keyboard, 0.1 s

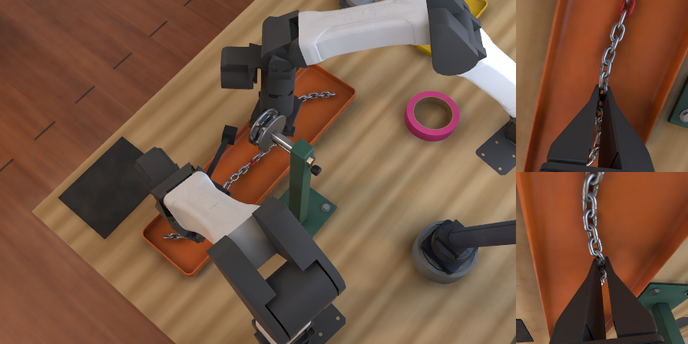R 8 915 525, -5 96 -27, 96 -3 -29, 8. L -100 910 396, 9 94 32, 82 11 -56, 8. Camera 940, -4 90 43, 100 4 0

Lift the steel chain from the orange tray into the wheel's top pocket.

R> a1 r11 w1 k3 e2 j1 x8 L> a1 r12 s1 i2 x8
